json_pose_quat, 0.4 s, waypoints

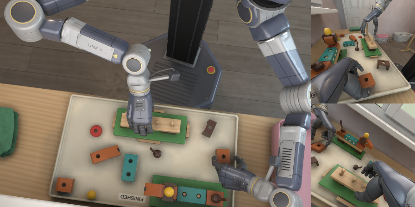R 434 15 118, -3 14 -99, 97 24 0, 57, tips 15 11 124, 21 82 126, 4 82 126, -13 83 122, -27 84 109. L 465 289 66, -54 -19 -82, -33 94 0, 36, tips 15 -11 124, 15 -82 125, 7 -43 74, -10 -40 66, -21 -39 60. Base. Camera 645 103 1053, -27 -9 -96, -33 94 0
{"right": {"position": [0.434, 0.015, 0.118], "rotation": [0.058, -0.615, -0.785, -0.047], "gripper": 0.057, "thumb": [0.015, 0.011, 0.124], "index": [0.021, 0.082, 0.126], "middle": [0.004, 0.082, 0.126], "ring": [-0.013, 0.083, 0.122], "little": [-0.027, 0.084, 0.109]}, "left": {"position": [0.465, 0.289, 0.066], "rotation": [0.296, 0.162, -0.940, 0.051], "gripper": 0.036, "thumb": [0.015, -0.011, 0.124], "index": [0.015, -0.082, 0.125], "middle": [0.007, -0.043, 0.074], "ring": [-0.010, -0.040, 0.066], "little": [-0.021, -0.039, 0.060]}, "base": [0.000, 0.000, 0.000]}

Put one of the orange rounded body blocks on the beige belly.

{"right": {"position": [0.435, -0.034, 0.140], "rotation": [0.160, -0.605, -0.770, -0.124], "thumb": [0.015, 0.010, 0.124], "index": [0.022, 0.083, 0.126], "middle": [0.004, 0.083, 0.126], "little": [-0.027, 0.085, 0.109]}, "left": {"position": [0.461, 0.285, 0.047], "rotation": [0.298, 0.163, -0.939, 0.049], "gripper": 0.028, "thumb": [0.015, -0.017, 0.124], "index": [0.015, -0.077, 0.125], "middle": [0.006, -0.043, 0.073], "little": [-0.022, -0.039, 0.060]}}
